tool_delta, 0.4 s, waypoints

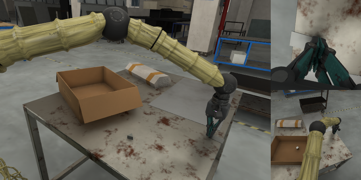R 368 478 643, 0 100 0, -77 0 64, 1. Camera 1304, 2 41 91, 100 -5 0

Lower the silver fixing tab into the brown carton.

R502516448500500500499
